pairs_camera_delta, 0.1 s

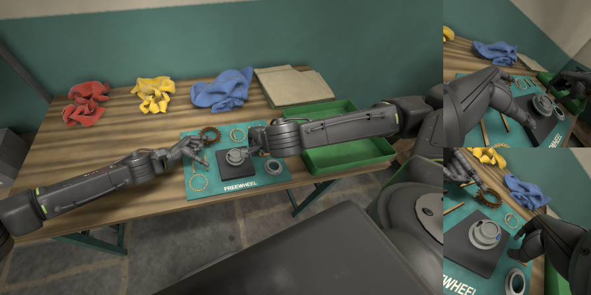R 96 5 593, -3 56 83, -17 -82 55, 12, tips 13 22 104, 13 57 106, 5 37 62, -8 34 55, -18 33 50. L -43 9 587, 94 23 26, -4 81 -58, 61, tips 13 11 103, 13 -89 104, 5 -37 63, -8 -33 56, -18 -33 50. Base. Head -23 54. Camera 562, 0 -58 -81

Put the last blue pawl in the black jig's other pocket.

R: position x=+40 y=-8 z=+18 rotation rx=-0.8 ry=+2.4 rz=+1.6 thumb thumb_x=+0 thumb_y=+1 thumb_z=+1 index index_x=+0 index_y=+0 index_z=+0 middle middle_x=+0 middle_y=+0 middle_z=-1 little little_x=+0 little_y=+0 little_z=+0 | L: position x=+1 y=+0 z=+0 grip=+1 thumb thumb_x=+0 thumb_y=+0 thumb_z=+0 index index_x=+0 index_y=+0 index_z=+0 middle middle_x=+0 middle_y=+0 middle_z=+0 ring ring_x=+0 ring_y=+0 ring_z=+0 little little_x=+0 little_y=+0 little_z=+0 | base forward=+0 left=+0 turn_left=+0.0
